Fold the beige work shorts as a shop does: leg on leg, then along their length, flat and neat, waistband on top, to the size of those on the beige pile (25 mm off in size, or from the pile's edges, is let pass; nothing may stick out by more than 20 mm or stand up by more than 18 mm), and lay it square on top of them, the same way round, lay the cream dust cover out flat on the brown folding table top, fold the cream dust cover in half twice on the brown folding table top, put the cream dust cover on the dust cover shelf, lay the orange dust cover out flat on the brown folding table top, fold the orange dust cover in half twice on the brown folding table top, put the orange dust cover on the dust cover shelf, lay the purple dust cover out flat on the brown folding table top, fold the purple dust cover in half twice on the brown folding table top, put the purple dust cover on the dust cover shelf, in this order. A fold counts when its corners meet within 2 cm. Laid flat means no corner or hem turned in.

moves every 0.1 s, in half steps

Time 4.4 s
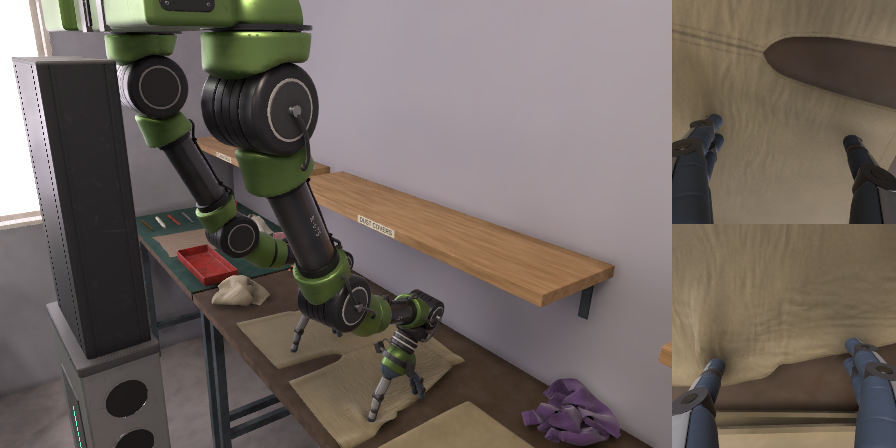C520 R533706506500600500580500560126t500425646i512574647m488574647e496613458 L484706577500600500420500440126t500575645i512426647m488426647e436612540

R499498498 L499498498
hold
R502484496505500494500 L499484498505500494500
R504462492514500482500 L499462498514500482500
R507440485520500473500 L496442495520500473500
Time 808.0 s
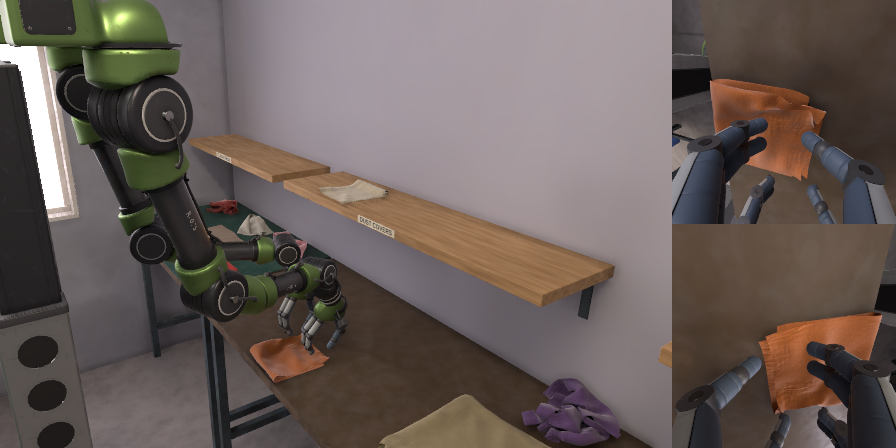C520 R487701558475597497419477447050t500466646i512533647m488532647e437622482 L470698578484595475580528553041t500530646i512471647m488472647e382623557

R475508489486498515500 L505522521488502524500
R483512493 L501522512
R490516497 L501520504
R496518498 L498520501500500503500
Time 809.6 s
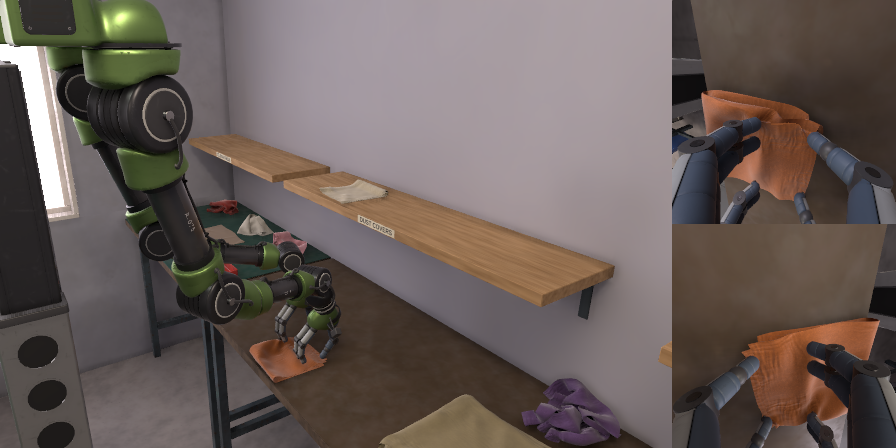C520 R482706555473596495419474447052t500464646i512533647m488533647e435622481 L467705579478594473579533552050t500534645i512467647m488467647e387622559

R484502482500500497500 L484500492502500496500
R484502482502500496500t500502500 L485500493504500495500
R488502484t500502500 L486498495
Rt500502500
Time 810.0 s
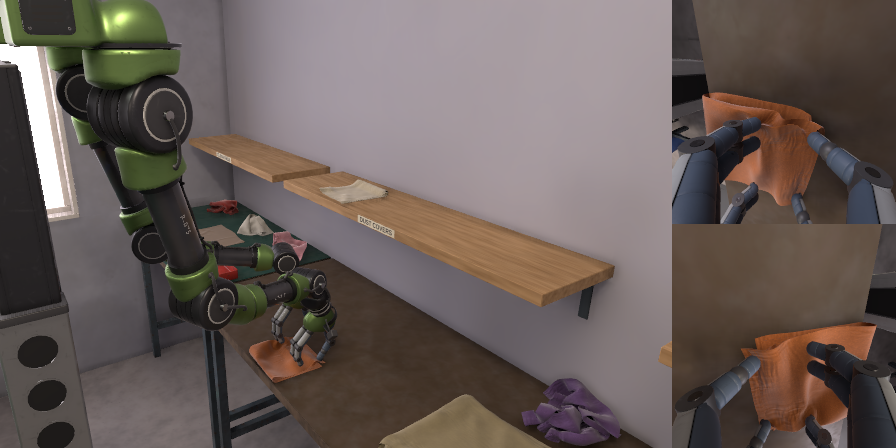C520 R480706553475597496419477447051t500465646i512533647m488533647e433624477 L465705578481595475580530552050t500534646i512467647m488467647e383623558

Rt500502500
hold
hold
R500498500494500509500 L500498500496500505500
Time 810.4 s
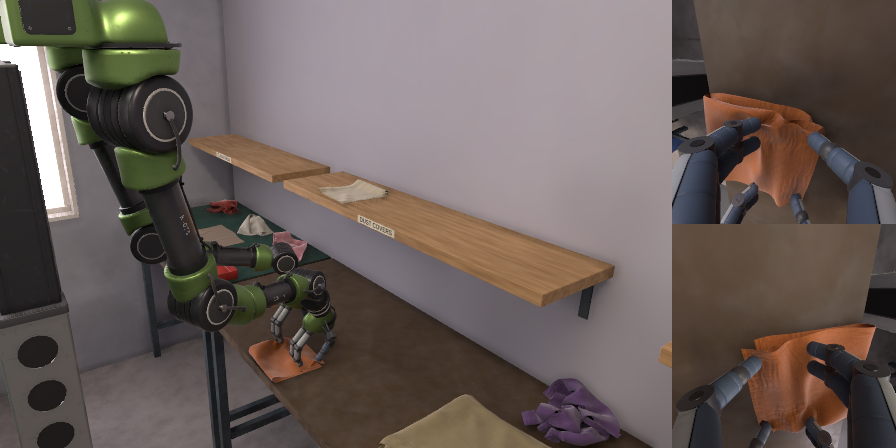C520 R480706552475597496419477447049t500466646i512533647m488533647e432624476 L465705578481595475580530552050t500535646i512467647m488467647e382623557

R501494502487500519500 L503496500491500511500
R505492504482500526500 L504496502489500518500
R505492504481500528500 L505494504487500519500
R505488504 L505488504
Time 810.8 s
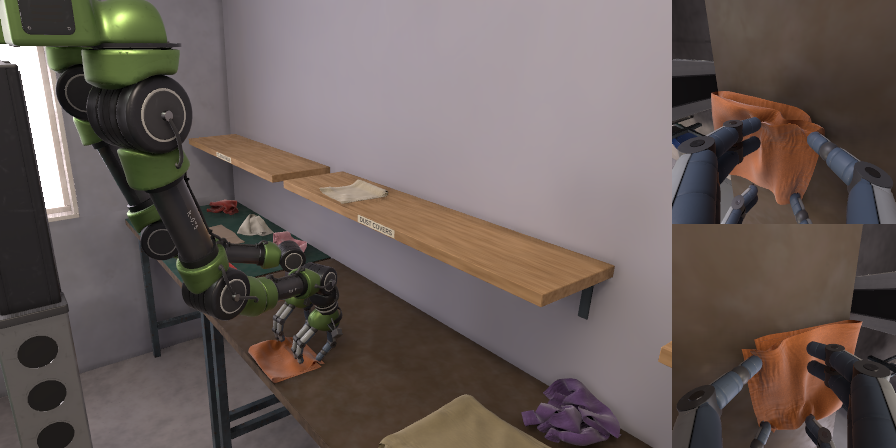C520 R480705553463592488423462449049t500467646i512533647m488533647e438621483 L465705578473591469577540550050t500534646i512467647m488467647e388621560

R502482503 L503482500
R501478502t500499500 L502478499
R501476502 L502476499
R507484507 L510484503
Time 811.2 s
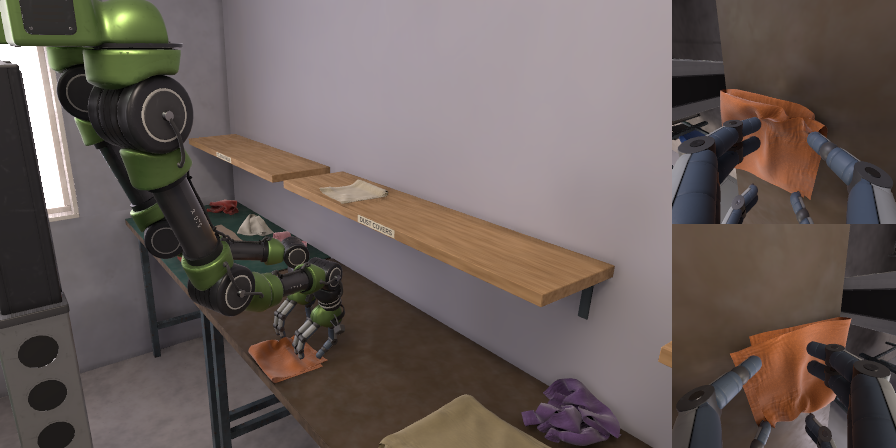C520 R481702553460591486424459450049t500466646i512533647m488533647e440620485 L466702578471590468576542550050t500534646i512467647m488467647e389621560

R518490514 L521492509
R525498521498500501500 L531498512
R528502522 L532502514
R519506516 L524506510
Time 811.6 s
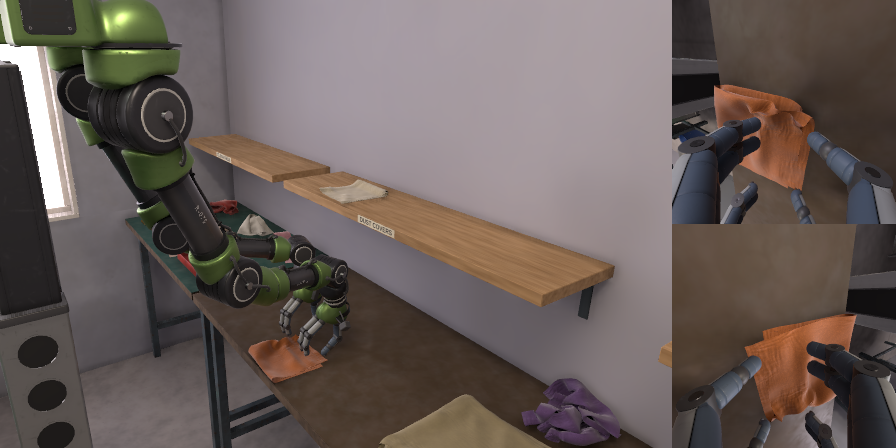C520 R484702556459590486424458450050t500466646i512533647m488533647e443618489 L470701580471590468576542550050t500534646i512467647m488467647e394619562

R510512507 L512510506
R501514502 L503514500
R499516498 L499516498
L499512498
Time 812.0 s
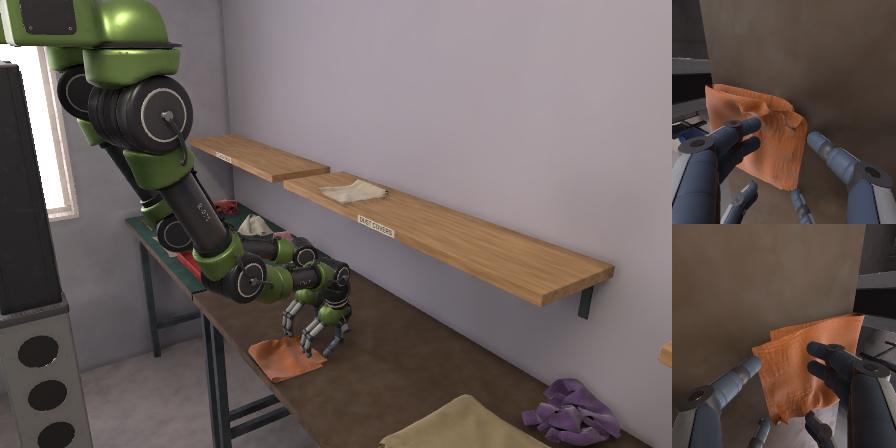C520 R485704557459590486424458450050t500466646i512533647m488533647e445617491 L471704580471590468576542550050t500534646i512467647m488467647e397618563

hold
R500502500
hold
Rt500499500
hold
R497498500t500504500i500496500m500496500 Lt500496500i500505500m500505500
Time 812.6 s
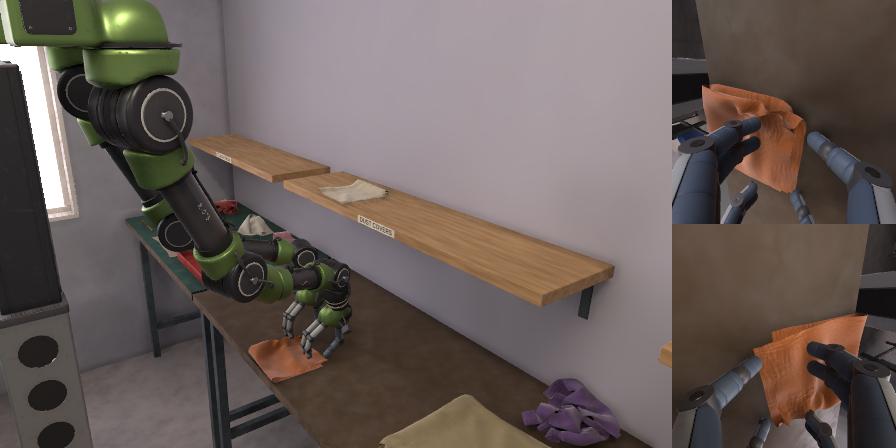C520 R485705557459590486424458450049t500467645i512533647m488533647e445616492 L471704581471590468576542550050t500534646i512467647m488467647e397617563

R497488500t500505500i500495500m500495500 L499488498t500495500
R496478498502500499500t500505500i500495500m500495500 L498478497502500499500t500495500i500506500m500505500
R493480497509500489500t500501500i500499500m500498500 L496480491506500488500t500498500i500502500m500502500
R489488495518500477500t500506499i500495499m500495499 L492488486512498476500t500493499i500505499m500506499
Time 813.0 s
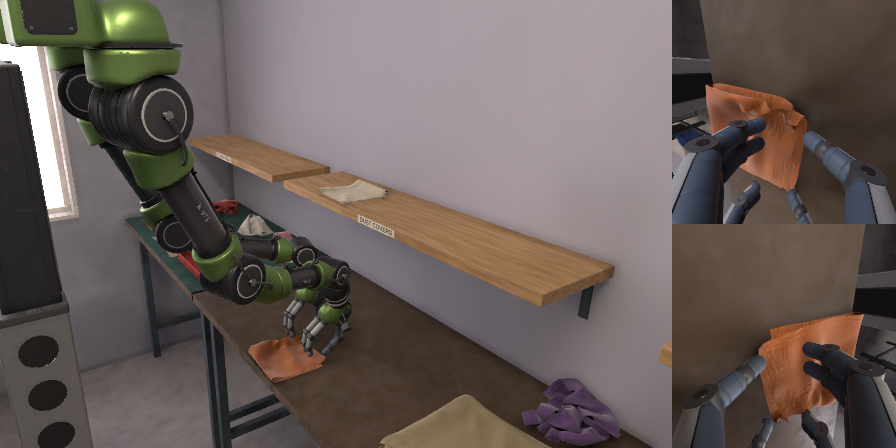C520 R485703557461591487423460450040t500472645i512528647m488528647e444617490 L472702580472591469576540550040t500529646i512472647m488472647e395618562

R485498493525500470500t500503499i500498499m500498499 L488496479518498467500t500497499i500503499m500503499
R484500492527500466500t500508498i500494499m500494499 L488500477521498460500t500492498i500507499m500507499
R484502492529502464500t500498501i500500501m500500501 L490502475522500459500t500501500i500499500m500499500
R485504493529502464500t500497501m500501501 L491504477522500459500t500502501
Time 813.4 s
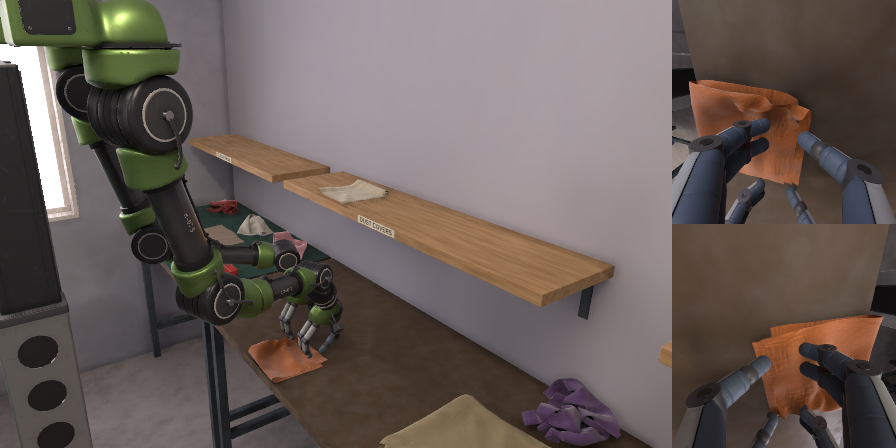C520 R484703557477597499418480446030t500477644i512524646m488524646e434623479 L470702577491597478582520554029t500523644i512477646m488477646e381624556

R489510495521500475500 L493508483516500471500
R493514497 L496514491
R497518500 L499518496
R499522498 L499522498
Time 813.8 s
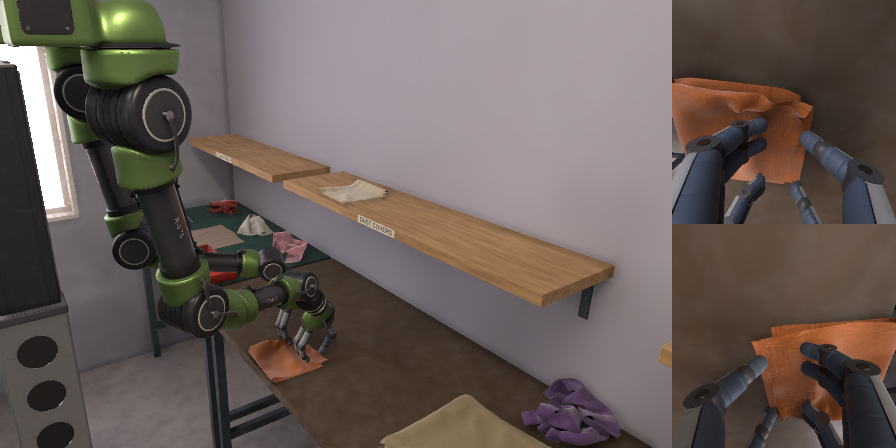C520 R483705556488599508417494445036t500473645i512526647m488525647e429625472 L470704576503599485583506555035t500527645i512474646m488474646e373625554

R499522498 L499522498
R498522497 L499522498
R496514498
hold
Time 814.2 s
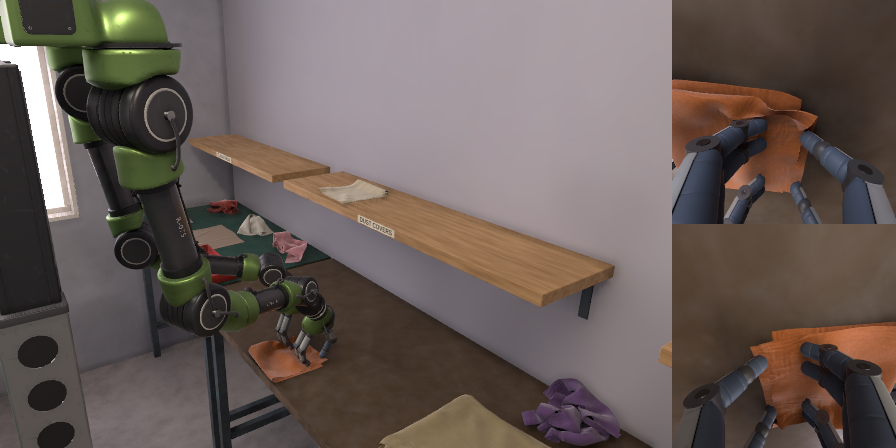C520 R483708557488599509417495445036t500473645i512526646m488526647e430625473 L470708576503599485583506555035t500526645i512474646m488474646e374625554

Lt500501500
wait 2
Rm500499500 L499504498500500500500i500500501
R495506496502500499500t500505500i500496500m500494499 L496504498t500496500i500504500m500504500
R494506495503500498500 L494504495500500497500
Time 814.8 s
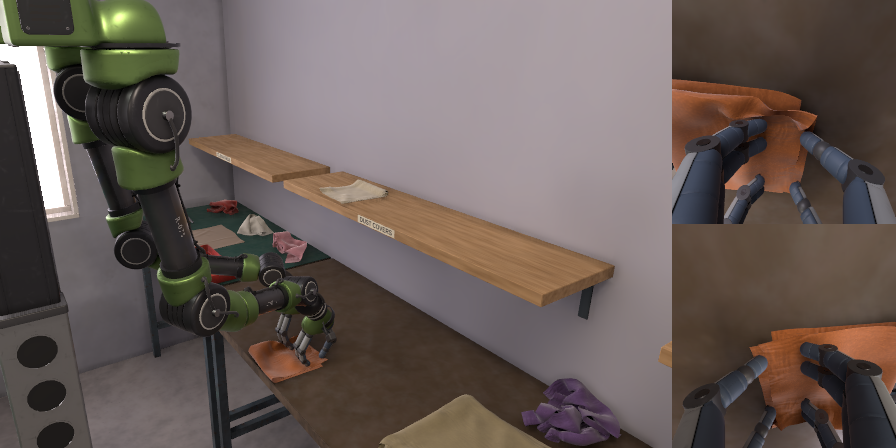C520 R483708557488599508417495445034t500474645i512526646m488524647e430625473 L470708576503599486583505555035t500526645i512474646m488475646e374625554

R493506493m500495500 L491504494i500505500
R493506493502500496500t500504500 L491502494502500496500t500496500m500504500
R493506493502500496500i500497501 L491502494502500496500i500504500
R494506495504500495500t500501500i500502501 L494502495502500496500i500504501
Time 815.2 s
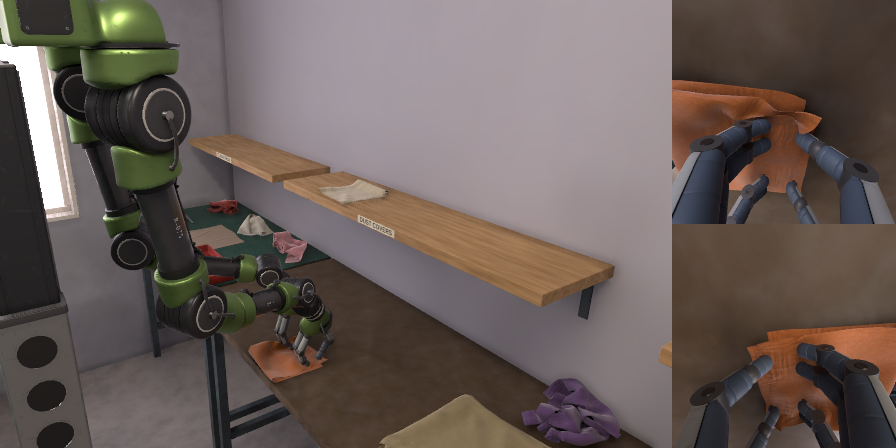C520 R482708556490599509417497445025t500479645i512522645m488519647e429625472 L469708575505599486583504555025t500521645i512478646m488480646e372625553

R494504495t500503499i500499500m500497499 L495502496502500496500t500498500i500501500
Rt500506498i500497500m500494498 Lt500495498i500503499m500503499
Rt500507498i500496500m500493498 Lt500492498i500505499m500506499
hold
